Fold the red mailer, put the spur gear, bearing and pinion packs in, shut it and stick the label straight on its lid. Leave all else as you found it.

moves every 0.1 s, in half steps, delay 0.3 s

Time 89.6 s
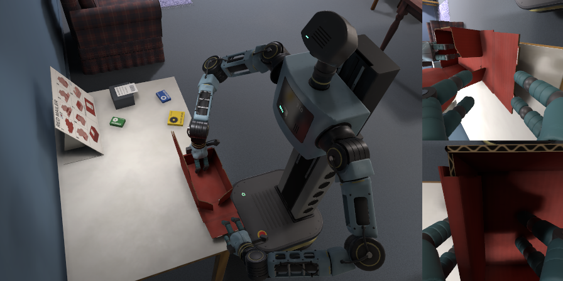C551 R495796456500600499534499406058t519462631i519537631m481537631r481462631e511728531 L525782374473559576520581444049t518533631i519468631m481468631r481532631e612725337

hold
Ri500505501m500504500
hold
L498496506
Rm500504500 L486474529498490499500
L471456560496482499500
L458462591496482499500e490500499
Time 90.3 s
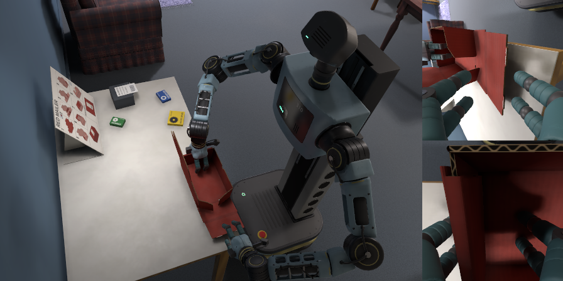C551 R495796456500600499534499406058t519462631i519537631m481538631r481462631e511728531 L525784373472559576520581445050t518533631i519467631m481467631r481533631e613727337

L451484612e469524510
Ri500506500m500501500 L447506623
L446516625
Rm500499500 L453514613
Ri500506501 L460508596
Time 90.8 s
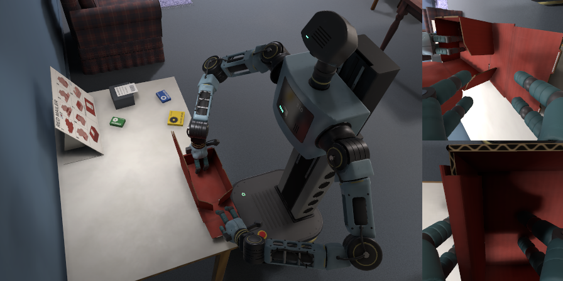C551 R495796456501600499534499406058t519462631i519537631m481540631r481462631e511728530 L520779384467561572526579445050t518533631i519467631m481467631r481533631e612727337

L468504582
Ri500507501m500498500 L471502572
Rm500497500 L465500558
L456500548
L455500546
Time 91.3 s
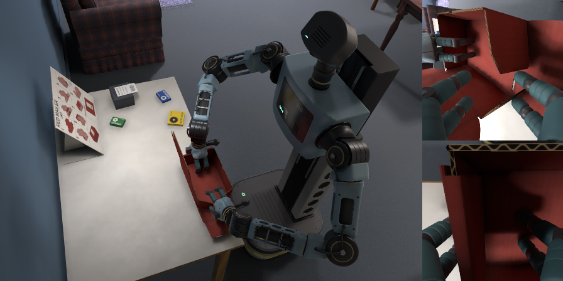C551 R495796456500600499535499406058t519462631i519537631m481541631r481462631e511728530 L510782407466560572526580445050t518533631i519467631m481467631r481533631e601736344

Rm500496500 L460500550
L465498553
Ri500508501m500496500 L472498550
Rm500496500 L489498519
L509500486
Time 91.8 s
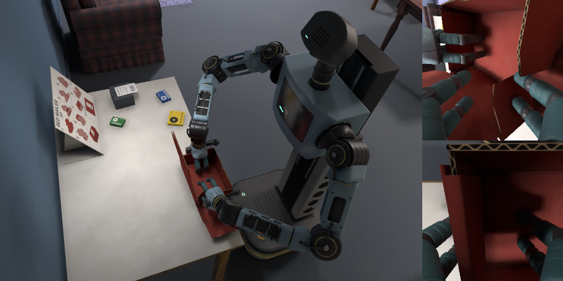C551 R495796456501600499535499406058t519462631i519537631m481540631r481462631e511728530 L502782417466560572526580445050t518533631i519467631m481467631r481534631e593741349

L519500462
Ri500508501 L522500455
L521500458
L517500462
L515500469r500499501
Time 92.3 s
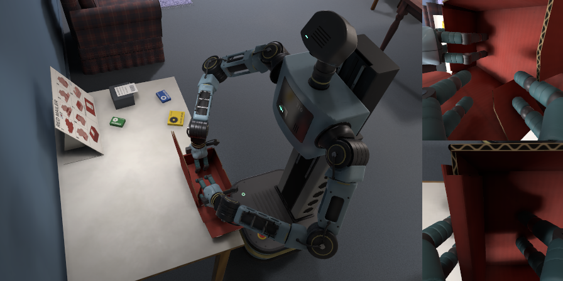C551 R495796456501600499534499406059t519462631i519538631m481538631r481462631e511728530 L502782418466560572526580445050t518533631i519467631m481467631r481534631e591742351

L513500475
L510498476
L512496472r500500499
Ri500509501 L526486448
Rm500498501 L543476418
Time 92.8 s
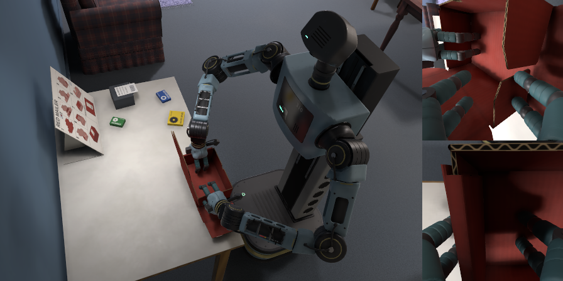C551 R495796456501600499535499406059t519462631i519538631m481537631r481462631e511728530 L505782411466560572526580445050t518533631i519467631m481467631r481533632e595740347

L559466396
L566462387
Rm500499500 L569460384e572418451
L570462389502504501500
Ri500508500 L560484400506512502500
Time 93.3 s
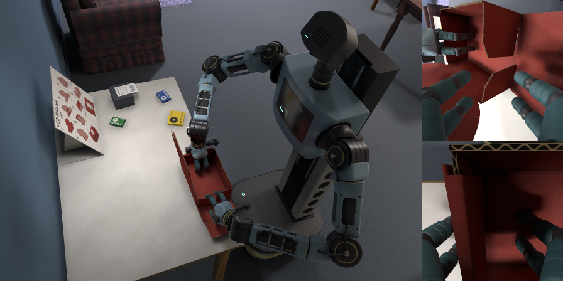C551 R495796456501600499535498406059t519462631i519538631m481537631r481462631e511728531 L512778397466560572526580445050t518533631i519467631m481467631r481533631e603735342

L548510417509518503500
L530540443508518503500
Rm500501500 L519558462
L510550482500506500500
hold
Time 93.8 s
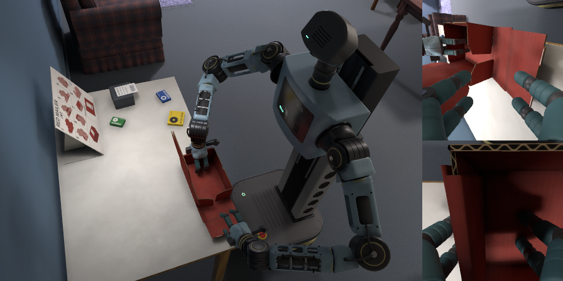C551 R495796456500600499534499406059t519462631i519538631m481537631r481462631e511728531 L523774377469558575522581446050t518533631i519467631m481467631r481533631e614722335

hold
hold
hold
L500500500
L500504500
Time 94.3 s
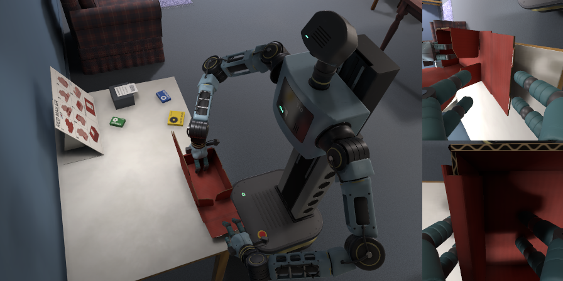C551 R495796456500600499534499406060t519462631i519539631m481537631r481462631e511728531 L525782374472557577520582446050t518533631i519467631m481467631r481533631e613726337

Rm500501500 L499518502496500499500
Ri500507500 L496534505494500498500
L490538524
L482530545496498499500
L482502553500498500500
Rm500502500 L482472553504500501500
Rm500502501 L485442543511500504500
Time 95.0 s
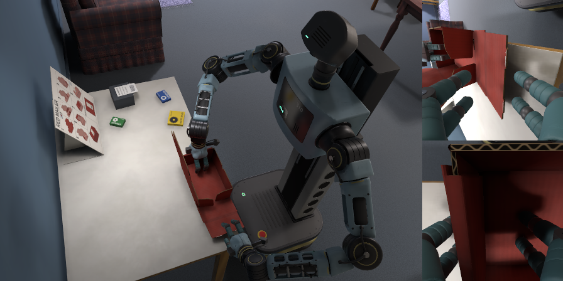C551 R495796456500600499534499406060t519462631i519539631m481537631r481462631e511728531 L525785374472559576520581445050t518533631i519467631m481467631r481533631e612728338

L487424538515500505500
Ri500506501 L487416538519500507500e503486491
L485414543521500507500
Rm500503501 L482418553522500510500
Ri500504500 L479424562522500510500
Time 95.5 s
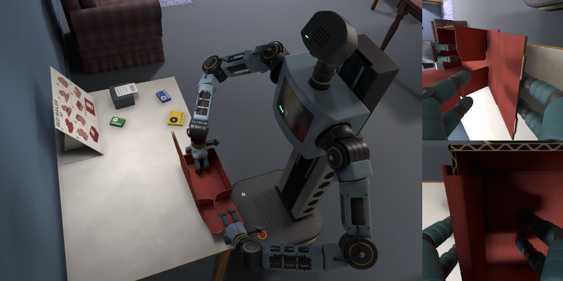C551 R495796456500600499534499406061t519462631i519539631m481537631r481462631e511728531 L521781384471556578520583447050t518533631i519467631m481467631r481533631e611729339

L476434570522500510500
Ri500503500 L472444575523500508500
L469456583523500508500r500500501
Ri500501500m500504500 L473470578521500507500
L494492523506500502500
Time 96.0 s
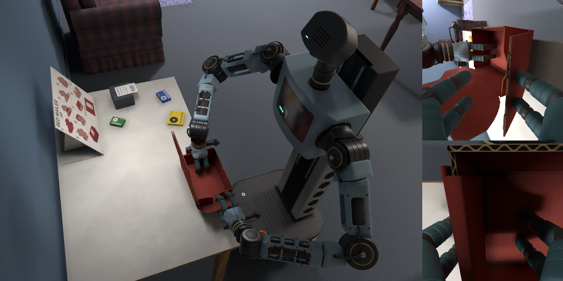C551 R495796456500600499534499406061t519462631i519540631m481537631r481462631e511728531 L517765395469543584515590459050t518533631i519467631m481467631r481533631e610729339

L517516457491500497500
Ri500500501 L533548410477500492500r500499500e529458472
Ri500499501m500504501 L541568394472500490500
Ri500498501 L542568390472500490500
Rm500504501 L542556390472500490500
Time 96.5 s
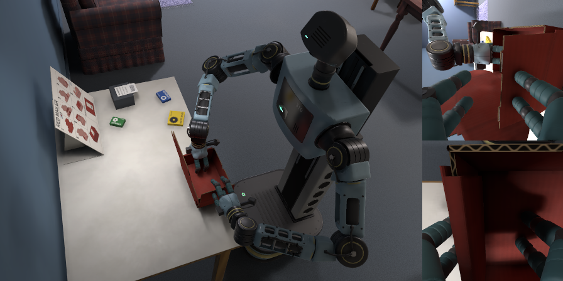C551 R495796456500600498534499406062t519462631i519541631m481537631r481462631e511728531 L514760404468535588512594467050t518533631i519467631m481467631r481534631e607734341

Ri500498501m500505501 L538548397469500487500
L535546411463500485500
Ri500497501 L527556427457500483500
L521564444451500481500
Ri500496500 L518570453450500481500
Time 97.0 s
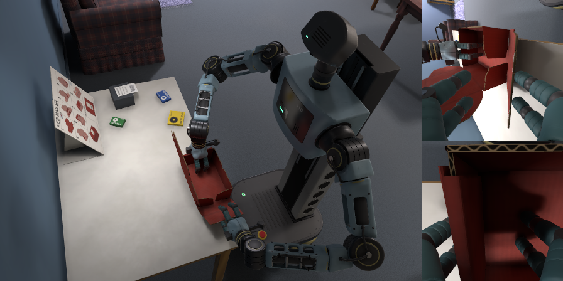C551 R495796456500600498534499406061t519462631i519540631m481537631r481462631e511728531 L522772382470552580518585451050t518533631i519467631m481467631r481533631e613725336

Rm500506500 L516568459451500483500
L510550472464500488500
Ri500495500
L502510494
L503502499496500499500
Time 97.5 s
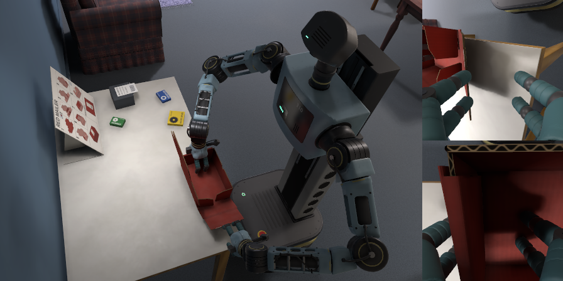C551 R495796456500600498534498406061t519462631i519540631m481537631r481462631e511728531 L527785370478577560527564428050t518533631i519467631m481467631r481533631e612721334

Ri500494500
hold
L498498506
Ri500494500 L489490526
L481478549
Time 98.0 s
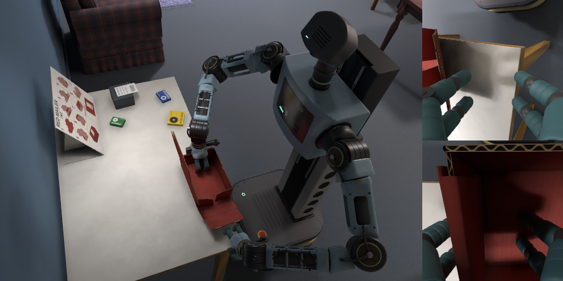C551 R495796456500600498534498406061t519462631i519540631m481538631r481462631e511728530 L527788368481583553529556422050t518533631i519467631m481467631r481533631e611721334

Ri500493500 L475458566
L472440575
L470432581
L470434587
Ri500492500 L468442593498500499500
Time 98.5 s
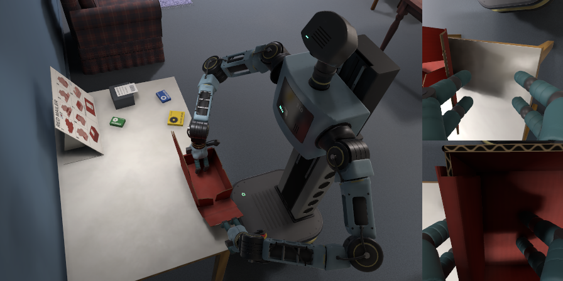C551 R495796456500600498534499406060t519462631i519539631m481538631r481462631e511728530 L525785374481583552529556422050t518533631i519467631m481467631r481533631e610723335

L466452598494500498500
L464462600485500495500
L464472600475500492500i500499499
L464484600468500489500
L464496598462500487500
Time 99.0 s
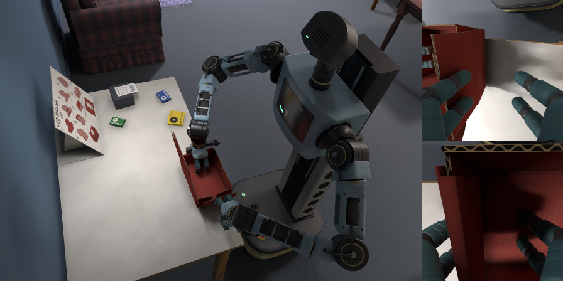C551 R495796456500600498534499406060t519462631i519539631m481539631r481462631e511728530 L518773392481584551529554421050t518533631i519467631m481467631r481533631e602727337

L467520588457500485500
Rm500503500 L475542574455500484500
Ri500492500 L481558555458500486500i500498501m500497500
L490564535464500488500i500498501m500496500
Ri500492501 L496564518470500490500m500495500
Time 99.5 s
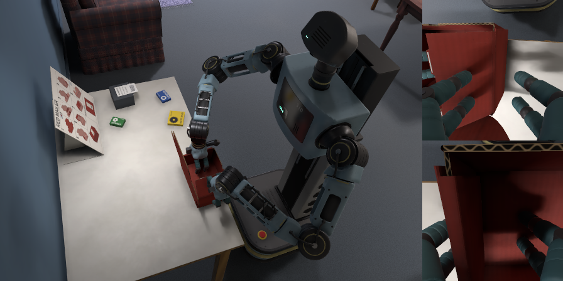C551 R495796456500600499534499406060t519462631i519538631m481539631r481462631e511728530 L512772409489595530533532411049t518533631i519468630m481470631r481533631e580734347

Rm500502501 L499562508474500491500m500495500
L501560504477500492500i500501500
R501508504504500501500m500499500 L501556503479500493500
Rm500498500 L501542498485500495500m500498501
L502524494t500495500m500504501r500495500
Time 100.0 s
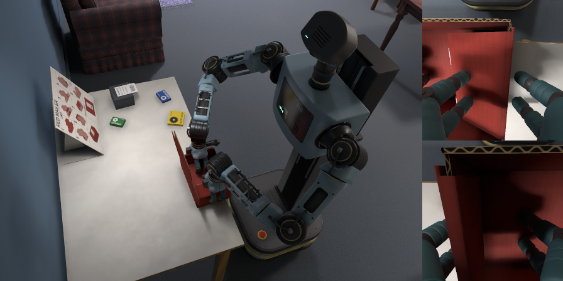C551 R495796456500600498534498406059t519462631i519538631m481541631r481462631e511728530 L510784415497600508535508407050t518533631i519467631m481466631r481533631e567736358

Rm500497500 L503510491
Ri500492500 L506504489t500495500m500505500r500495500
Rm500497500 L506502489t500495500m500500499r500494500
Rm500497500 L503502491t500495500r500494500
Rm500496500 L503502491t500495500r500494500
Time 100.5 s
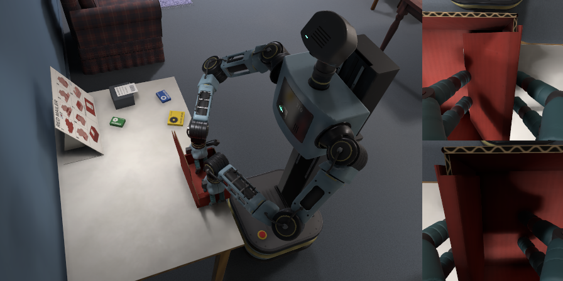C551 R495796456501600498534498406059t519462631i519538631m481540631r481462631e511728530 L510791414500600500535500406046t518529631i519467631m481466632r481530631e565737362

L503502491t500494500i500501500m500501500r500494500
L505500491t500494500i500501500m500501500r500494500
L505500491t500494500i500501500m500500501r500494500
Rm500496499 L505500491t500494500i500501500m500501500r500494500
L503502491t500494500i500501500m500501500r500494500
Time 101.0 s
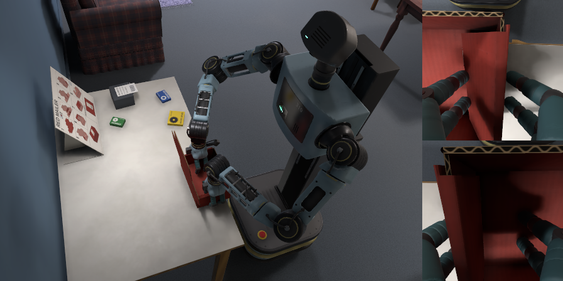C551 R495796456501600498534498406059t519462631i519538631m481539631r481462631e511728530 L511791412500600500535500406041t518522631i519465631m481464631r481522631e567737360

Ri500493500 L503502491t500494500i500501500m500500499r500494500
Rm500501500 L503502492t500494500i500500499r500494500
L504502495t500494500i500500499r500494500
L503502497t500494500m500501500r500494500
Rm500502501 L501504496t500494499i500501500m500501500r500494499
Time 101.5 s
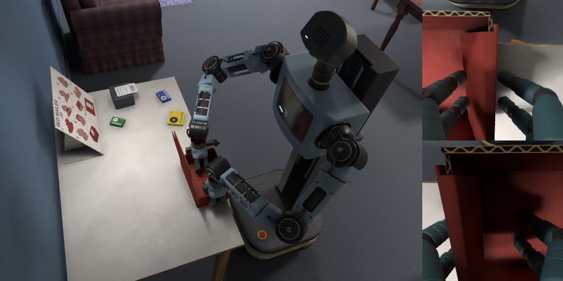C551 R495796456501600498534498406059t519462631i519538631m481535630r481462631e511728530 L511791411500600500535500406035t518513631i519462631m481462631r481514631e568737359

L501504496t500499499r500498499
L502504494t500493496i500514499m500514499r500489494
Rm500501500 Lt500485491i500531494m500530494r500477486
L501504496t500478486i500543486m500543486r500468476
L503502499i500535488m500535488r500472479
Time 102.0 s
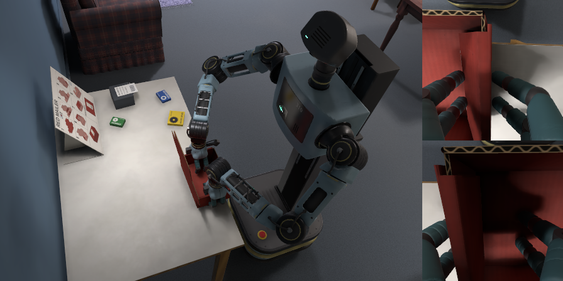C551 R495796456501600498534498406059t519462631i519538631m481537631r481462631e511728530 L512792410500600500535500406030t518506631i519460631m481460631r481507631e568737359

Ri500493500m500502500 L502504501i500527490m500528490
Rm500503500 L502504501t500488492m500522492r500478484
Ri500495500 L500504500
L500506500m500522491
Ri500496500 Lr500479483
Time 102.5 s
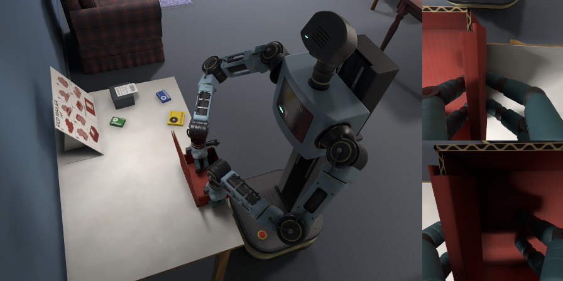C551 R495796456501600499534498406057t519462631i519536631m481536631r481462631e511728530 L512793409500600500535500406002t518497626i519479629m481478629r481497626e569738358

hold
Ri500497501m500502501
hold
Ri500498501
hold
R501506504 Lt500489493r500480485
R499486508i500498500
R498462512i500499500m500501500
R494422517
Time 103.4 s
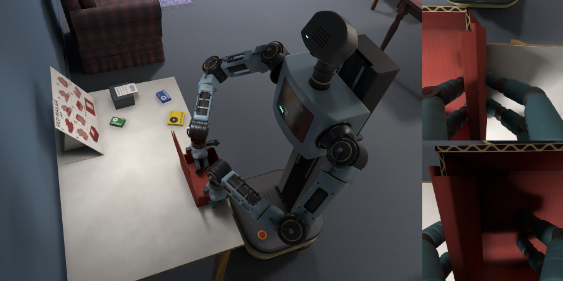C551 R495796456500600499534499406058t519462631i519536631m481539631r481462631e511728530 L512793409499600500535501406002t518497626i519479629m481478629r481497626e569738358

R492392525t500506500i500493500m500495500r500506500
R483386537t500512500i500489500m500489500r500512500
R470396551t500512500i500495500m500488500r500512500 L499506504
R452428572t500505500i500495500m500489500r500505500 L487506519t500489494m500523490
R433460591t500503500i500497500m500494500r500504500 L471504536498502499500
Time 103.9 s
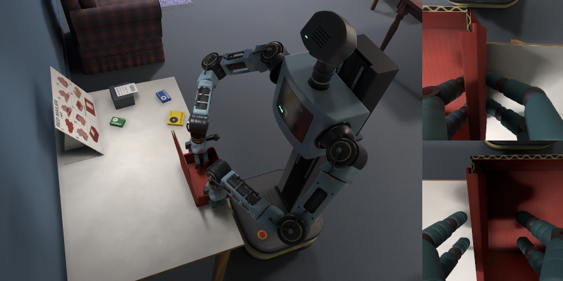C551 R494787459500600500534500406055t519463631i519535631m481539631r481463631e510725533 L512793409500600501535501406002t518497626i519479629m481478629r481496626e569738358

R422486604501502498500t500503499i500495499m500496499r500504499 L458504549
R415496610t500508498i500487497m500490497r500512497 L451504557
R415500610t500501500i500499500m500499500r500501500 L450504559i500523490r500481486
R415500610502502501500 L450504559498502499500
R415500610 L450504559
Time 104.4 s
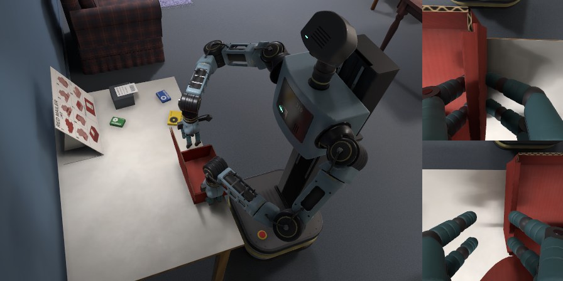C551 R484773472500600500534500406035t519474631i519526631m481526632r481474631e512716544 L508793413500600500534500406002t518497626i519479629m481478629r481496626e565738362

R419500605 L450504559
R442500577t500499500 L450504559
L450502559
L450502559
R499498504 L450502559499502502500t500490493m500524489r500482487
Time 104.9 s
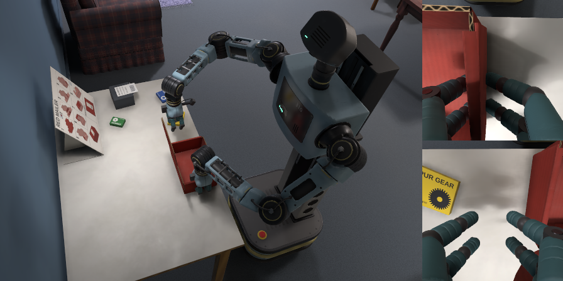C551 R467773494501600500533500406032t519476631i519524631m481525631r481475631e516711552 L498793425500600500533500406002t518497626i519479629m481478629r481496626e556736375

L449502561
L453502558t500492495i500517493m500518493r500486491
L467502541t500497499i500506498m500506498r500495497
L481502523t500501500i500499500m500499500r500501500
Lt500503500i500497500m500497500r500503500
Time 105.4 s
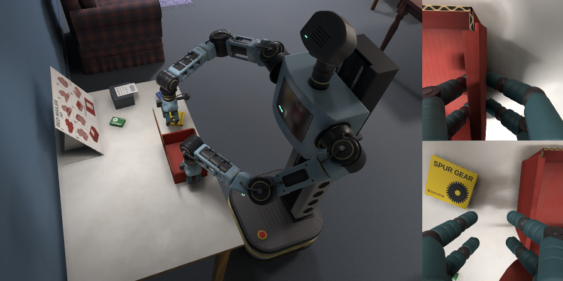C551 R463773500500600500533500406033t519475631i519525631m481525631r481475631e517710553 L488793436500600500533500405002t518497626i519479629m481478629r481497626e548732390

Lt500505500i500495500m500496500r500505500
Lt500524503i500486501m500486501r500524503
Lt500526504i500485502m500484502r500527504
Lt500520503i500492502m500491502r500521504
Li500501501m500501501
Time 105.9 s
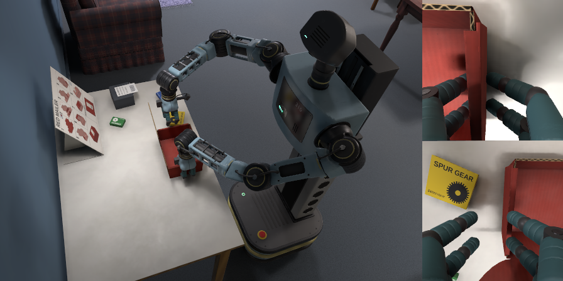C551 R463773500500600500533500406033t519475631i519525631m481525631r481475631e517710553 L483793441500600500532500405009t518500626i519476629m481475629r481499626e545728398

Lt500502501i500507500m500507500
Li500509500m500510500
Li500508500m500509500
hold
Lr500501500
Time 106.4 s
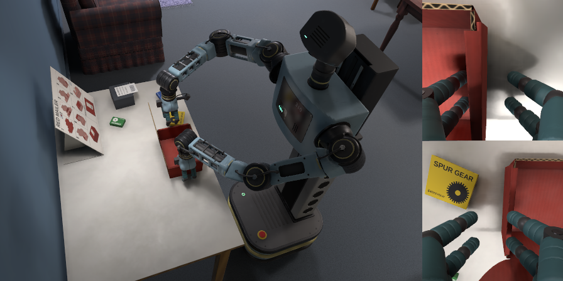C551 R463773500500600500533500406033t519475631i519525631m481525631r481475631e517710553 L483794442500600499532499405042t518525630i519467631m481466631r481524631e545728398

L503494499
L503472499
L503444499
L503424499
L503414497e484474478
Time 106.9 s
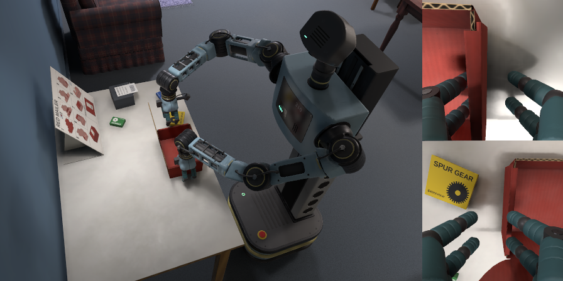C551 R463773500500600500533500406033t519475631i519525631m481525631r481475631e517710553 L483794442500600499532499405035t518525631i519474631m481474631r481525631e545728398

L506416489
L509424480
L509446480
hold
hold
